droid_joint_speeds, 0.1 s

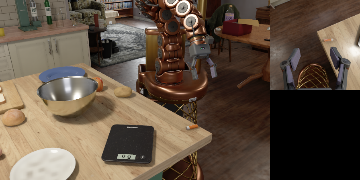R joints -17 -4 26 32 -76 17 -136, 490 77 191, 55 13 -82, 25 -97 2, 72. Torso joints 577. Camera 1441 -211 586, -91 1 -43, 2 100 -2

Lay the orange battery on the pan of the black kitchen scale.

[0.44, 0.19, -0.07, 0.02, -0.19, -0.23, -0.15, 0.25, 0.000]
